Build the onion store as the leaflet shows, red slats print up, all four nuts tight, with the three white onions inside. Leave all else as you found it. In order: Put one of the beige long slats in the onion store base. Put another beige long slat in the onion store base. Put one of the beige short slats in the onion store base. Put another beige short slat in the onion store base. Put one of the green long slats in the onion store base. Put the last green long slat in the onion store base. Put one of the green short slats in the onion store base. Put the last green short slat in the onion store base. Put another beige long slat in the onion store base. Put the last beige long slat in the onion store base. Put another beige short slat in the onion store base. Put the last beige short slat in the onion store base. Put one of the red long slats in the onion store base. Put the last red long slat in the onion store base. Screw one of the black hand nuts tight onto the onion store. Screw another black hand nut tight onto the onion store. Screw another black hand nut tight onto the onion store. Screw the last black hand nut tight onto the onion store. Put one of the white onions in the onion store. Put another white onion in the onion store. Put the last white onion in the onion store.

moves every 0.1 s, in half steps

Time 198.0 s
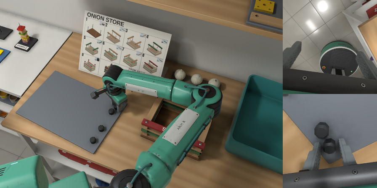C554 R477759420500600500436500576036e559688379 L324714379500600500591500542110e294670292

hold
R501498498500500500464
hold
hold
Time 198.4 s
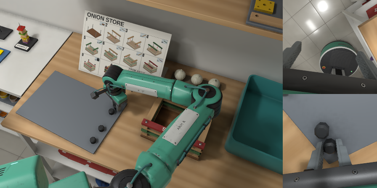C554 R477759420500600500435500576025e559688379 L324714380500600500591500542110e294670292

hold
R501490498
R501474498
R505452494500492500500
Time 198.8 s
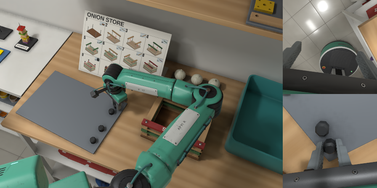C554 R478756420500600500435500576025e559688379 L324714380500600500591500542110e294670292

R512430483500480500500
R523414473500464500500
R534408463500448500500
R543412454500432500500e540476461
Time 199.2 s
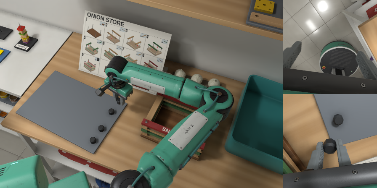C554 R483739414500600500415499553025e565684374 L324714379500600500591500542110e294670292

R551422446500420500500e543478454
R555436442498412499500
R556454440498410499500
R556468440498410499500
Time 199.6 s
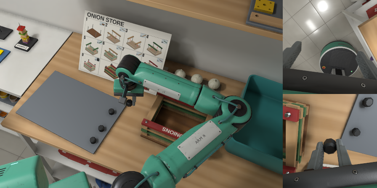C554 R494727402500600501400500493025e576681362 L324714379500600500591500542110e294670292

R558478441498410499500
R555486442500414500500
R549494445500420500500
R540500457500436500500
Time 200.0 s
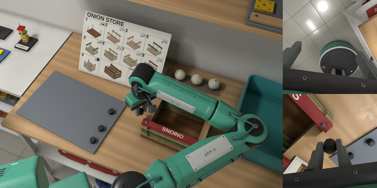C554 R506725391500600501421500438025e585683348 L324714379500600500591500542110e294670292

R527504470498456499500
R514504484498474499500
R505502494
hold
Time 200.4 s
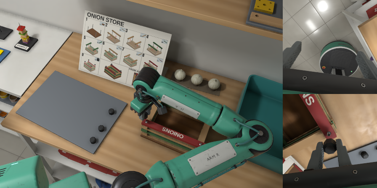C554 R508726388500600500432500427025e588684343 L324714380500600500591500542110e294670292

hold
R504504491
R508510488
R510512487
R509512491
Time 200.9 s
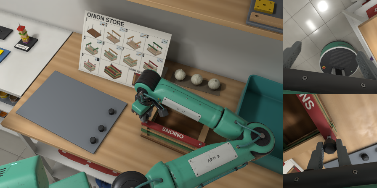C554 R510728387500600500432500427025e589685340 L324714380500600500591500542110e294670292

R505512494
R502512496
R501510498
R499508497
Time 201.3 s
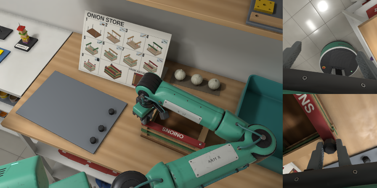C554 R511731386500600500432500427025e590685339 L324714380500600500591500542110e294670292

R499508497
R499508497
hold
hold
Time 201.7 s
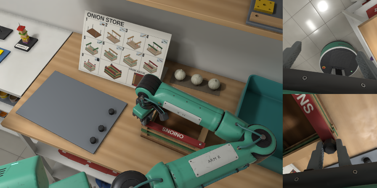C554 R511732386500600500432500427025e590685339 L324714380500600500591500542110e294670292

R499500497500546500500
R499500497500592500500
R499500497500614500500
R499500497500614500500
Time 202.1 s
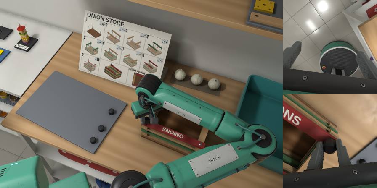C554 R511732386500600500408500460025e590685339 L324714379500600500591500542110e294670292

R501500498500614500500
R501500498501616498500
R501500498501616498500e498504504
R501500498501616498500
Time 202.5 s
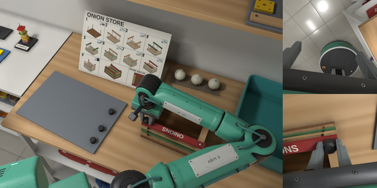C554 R511732386500600500413500550025e590685339 L324714379500600500591500542110e294670292

R501500498501616498500
R501500498501614498500
R501500498501614498500
R502500496499616497500
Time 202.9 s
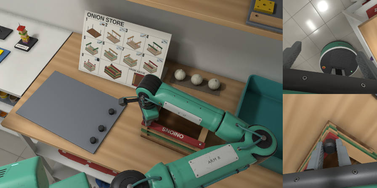C554 R510732386499600501478499598025e590685338 L324714379500600500591500542110e295670292

R502500496499616497500
R502500496499614497500
R502500496499616497500
R502500496500616500500e497506507 Le499502502
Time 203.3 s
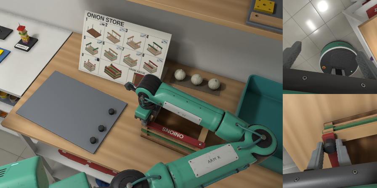C554 R511733386500600501558500582025e590684339 L324714380500600500591500542110e295670292

R502500496500616500500
R500500496500614500500
R500500496498614499500
R500500496498614499500
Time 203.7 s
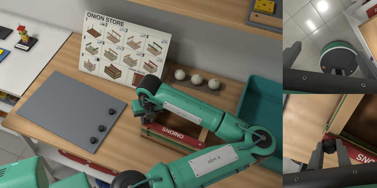C554 R511733386500600501597500523025e590685339 L324714380500600500591500542110e294670292

R500500496501616498500
R500500496501616498500
R500500496498616499500
R500500496498614499500
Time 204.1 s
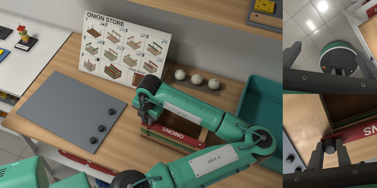C554 R511733386500600501576501435025e590685338 L324714380500600500591500542110e294670292

R500500496499614497500
R500500496499616497500
R500500496498616499500e497508507 Le499502502
R500500496498608499500
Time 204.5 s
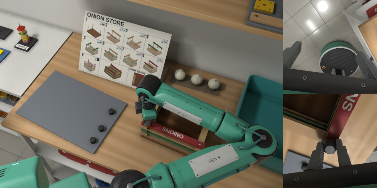C554 R511733386500600501504501400025e590685338 L324714380500600500591500542110e295670292

R500500496498568499500
R499500497498526499500
hold
hold
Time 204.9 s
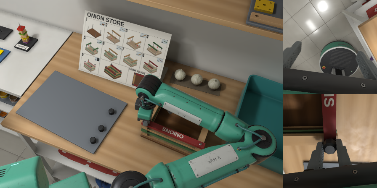C554 R511733386500600501474501404025e590685339 L324714379500600500591500542110e295670292

R499500497498490499510
R500500496498474499508
R499498497499440502500
R499496497499408502500
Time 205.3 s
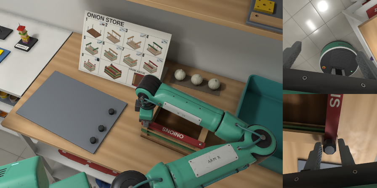C554 R511733386500600500494500400033e590685339 L324714380500600500591500542110e295670292

R501496498500392500500
R501498498500388500500
R499498497500388500500
R499498497500388500500
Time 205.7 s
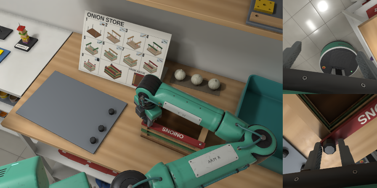C554 R511733386500600500567500426033e590685339 L324714380500600500591500542110e295670292

R499498497500388500500
R499498497499386502500
R499498497499386502500
R501498498500388500500
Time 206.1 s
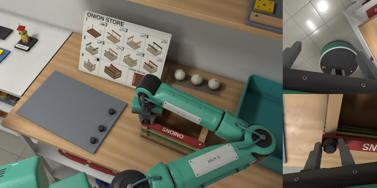C554 R511733386500600500600500498033e590685339 L324714380500600500591500542110e295670292

R501498498502388501500
R499498497501388503500e498506504 Le499502502
R499498497499388502500
R499496497500386500500
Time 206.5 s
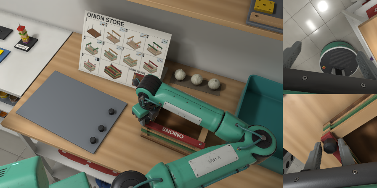C554 R511733386500600500571500571033e590685339 L324714379500600500591500542110e294671292

R499498497500386500500
R499498497500388500500
R501498498500388500500
R501498498500388500500
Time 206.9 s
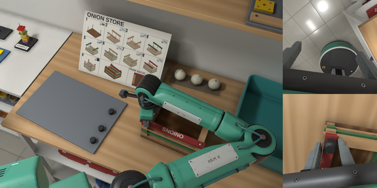C554 R511733386500600500497500600033e590685339 L324714380500600500591500542110e294671292

R499498497499388502500
R499498497499388502500
R499498497500386500500
R501498498500386500500
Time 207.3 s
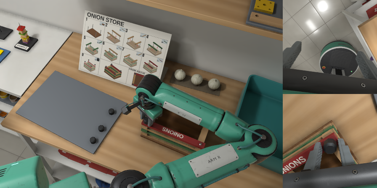C554 R511733386500600500433500574033e590684339 L324714380500600500591500542110e294671292

R499498497500388500500e498506504 Le499502502
R499498497499388502500
R499496497500388500500
R502498496500388500500
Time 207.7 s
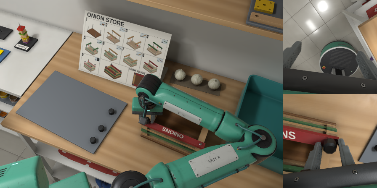C554 R511733386500600500400500492033e590685339 L324714380500600500591500542110e294671292

R501498498500388500500
R499498497500394500500
R499498497500432500500
R499498497500472500500
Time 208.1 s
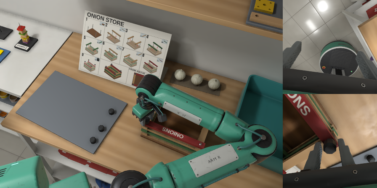C554 R511733386500600500428500431033e590685339 L324714380500600500591500542110e294671292

hold
hold
R499498497500510500467
R499498497500524500500
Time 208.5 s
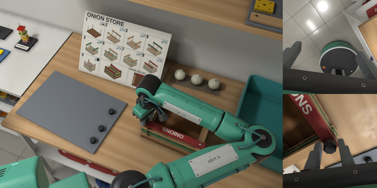C554 R511733386500600500430500429033e590685339 L324714380500600500591500542110e294671292

R501498498500556500500
R499498497500590500500
R501498498501610498500
R501498498501614498500
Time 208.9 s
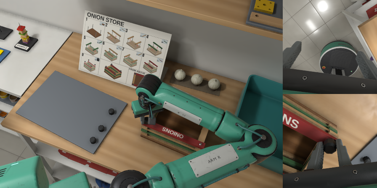C554 R511733386500600500402500479025e590685339 L324714379500600500591500542110e294671292

R501498498501612498500
R501498498501612498500e498506505 Le499502502
R501498498501612498500
R501498498501614498500
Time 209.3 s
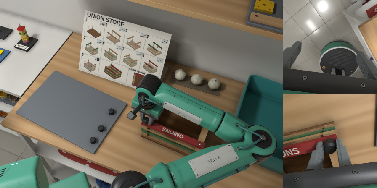C554 R510733386499600500412499548025e590685339 L324714379500600500591500542110e294671292

R501498498501614498500
R501498498501612498500
R501498498499612497500
R501498498499614497500
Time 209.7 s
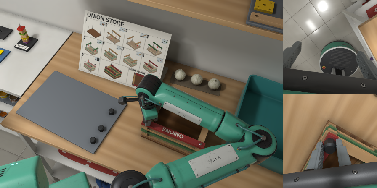C554 R510733386500600501484499599025e590685339 L324714379500600500591500542110e294671292

R502498496499614497500
R502498496501612498500
R502498496500612500500
R502498496500612500500
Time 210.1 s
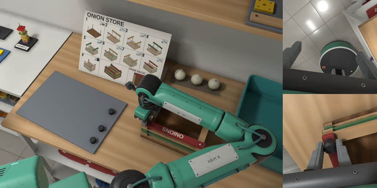C554 R510733386500600500561500579025e590684339 L324714380500600500591500542110e294671292

R502498496501614498500e497506507 Le499502502
R502498496501614498500
R502498496500612500500
R500498496499612497500
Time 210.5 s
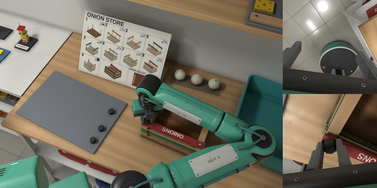C554 R510733386499600501599500510025e590685338 L324714380500600500591500542110e294671292

R500498496499612497500
R500498496501614498500
R500498496501614498500
R500498496499612497500
